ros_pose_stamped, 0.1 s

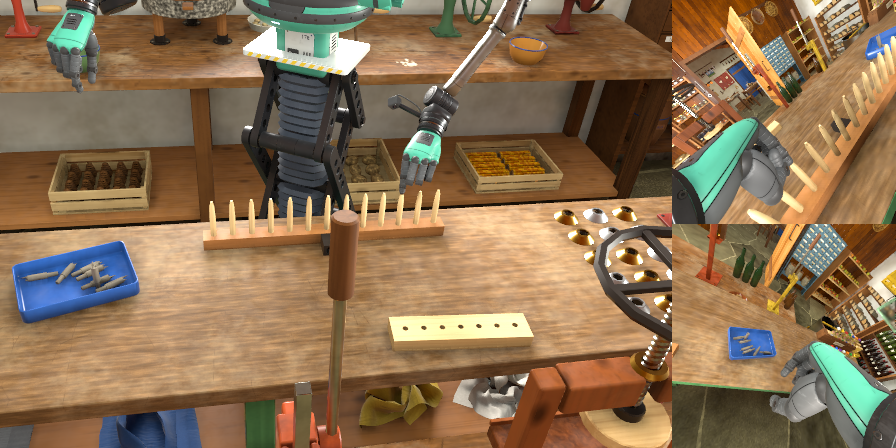R 489 -279 329, 0 1 -100, 99 14 0, 19, tips 15 23 125, 15 70 125, 6 44 74, -10 41 66, -21 39 59. L 278 365 124, 34 -7 -94, -94 -5 -34, 0, tips 21 -44 80, 18 -46 124, 6 -44 74, -10 -41 67, -22 -38 60. Base. Camera 1486 614 913, -77 -25 -59, -35 93 6
right_pose: {position: {x: 0.4887, y: -0.2786, z: 0.3286}, orientation: {x: -0.654, y: -0.756, z: -0.002, w: 0.002}}
right_gripper: {position: 0.0185}
right_thumb: {thumb_x: 0.0152, thumb_y: 0.0233, thumb_z: 0.1246}
right_index: {index_x: 0.0151, index_y: 0.0701, index_z: 0.1251}
right_middle: {middle_x: 0.0064, middle_y: 0.0436, middle_z: 0.0741}
right_ring: {ring_x: -0.0098, ring_y: 0.0406, ring_z: 0.0657}
right_little: {little_x: -0.0211, little_y: 0.0395, little_z: 0.0592}
left_pose: {position: {x: 0.2776, y: 0.3645, z: 0.1241}, orientation: {x: -0.709, y: 0.683, z: -0.150, w: 0.096}}
left_gripper: {position: 0.0000}
left_thumb: {thumb_x: 0.0210, thumb_y: -0.0439, thumb_z: 0.0805}
left_index: {index_x: 0.0175, index_y: -0.0461, index_z: 0.1236}
left_middle: {middle_x: 0.0059, middle_y: -0.0438, middle_z: 0.0741}
left_ring: {ring_x: -0.0097, ring_y: -0.0405, ring_z: 0.0667}
left_little: {little_x: -0.0224, little_y: -0.0383, little_z: 0.0601}
base: {forward: 0.0000, left: 0.0000, turn_left: 0.000}

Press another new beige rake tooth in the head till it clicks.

right_pose: {position: {x: 0.4907, y: -0.2764, z: 0.3285}, orientation: {x: -0.654, y: -0.756, z: -0.001, w: 0.002}}
right_gripper: {position: 0.0180}
right_thumb: {thumb_x: 0.0153, thumb_y: 0.0229, thumb_z: 0.1246}
right_index: {index_x: 0.0150, index_y: 0.0697, index_z: 0.1250}
right_middle: {middle_x: 0.0063, middle_y: 0.0430, middle_z: 0.0737}
right_ring: {ring_x: -0.0098, ring_y: 0.0412, ring_z: 0.0653}
right_little: {little_x: -0.0208, little_y: 0.0395, little_z: 0.0593}
left_pose: {position: {x: 0.2755, y: 0.3656, z: 0.1094}, orientation: {x: -0.710, y: 0.683, z: -0.143, w: 0.089}}
left_thumb: {thumb_x: 0.0209, thumb_y: -0.0437, thumb_z: 0.0807}
left_index: {index_x: 0.0164, index_y: -0.0497, index_z: 0.1249}
left_middle: {middle_x: 0.0057, middle_y: -0.0439, middle_z: 0.0739}
left_ring: {ring_x: -0.0097, ring_y: -0.0406, ring_z: 0.0666}
left_little: {little_x: -0.0224, little_y: -0.0383, little_z: 0.0600}
base: {forward: 0.0001, left: 0.0000, turn_left: 0.000}
